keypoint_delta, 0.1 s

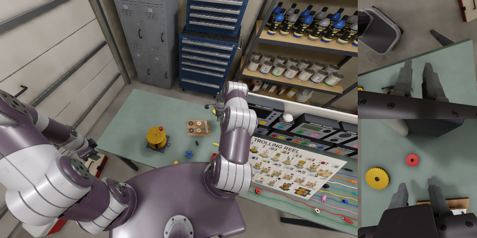R 291 838 553, 14 99 1, 9 0 -100, 38. L -411 657 209, -1 100 0, -67 -1 74, 22. Base. Camera 898, 0 84 54, 100 0 0

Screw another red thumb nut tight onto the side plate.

R515510502537491503536492503 L499500500501500500501500500 B500500500
